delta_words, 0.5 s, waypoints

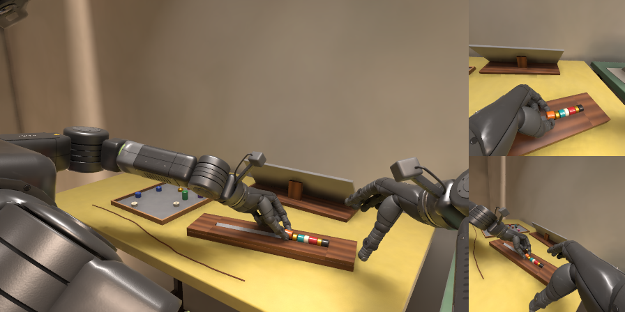R 212 273 534, -46 81 36, 12 -35 93, 96, tips 15 -12 123, 21 106 124, 4 106 125, -13 107 122, -28 104 102. L 114 370 696, 58 77 -27, -39 -2 -92, 5, tips 15 -34 125, 15 -63 125, 7 -44 71, -10 -41 63, -22 -39 57. Base. Camera 407, 0 27 96, 100 0 0

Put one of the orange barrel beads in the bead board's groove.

R right 0 L right 0 tipaway 1 tipleft 2 open 4t500502500i500497500m500500500r500500500l500500500 B500500500
